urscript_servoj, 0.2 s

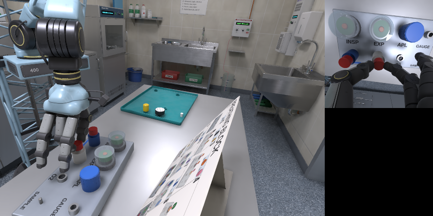R joints -16 45 -41 100 36 47 20, 734 -158 111, 2 -4 -100, 50 -87 4, 20, tips 0 -23 174, 30 96 176, 0 21 177, -30 96 176. Torso joints 551. Base. Camera 1180 -348 439, -55 72 -43, 78 63 6
servoj([-0.2834, 0.7882, -0.7089, 1.7367, 0.6275, 0.8276, 0.3492])
rq_move(221)
set_thumb([0.000, -0.023, 0.174])
set_index([0.030, 0.096, 0.176])
set_middle([0.000, 0.021, 0.177])
set_ring([-0.030, 0.096, 0.176])
set_torso([0.551])
set_base([0.000, 0.000, 0.0000])

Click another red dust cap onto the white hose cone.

servoj([-0.2764, 0.7992, -0.6982, 1.7381, 0.6356, 0.8132, 0.3439])
rq_move(246)
set_thumb([0.000, 0.003, 0.163])
set_index([0.030, 0.090, 0.179])
set_middle([0.000, -0.019, 0.157])
set_ring([-0.030, 0.088, 0.179])
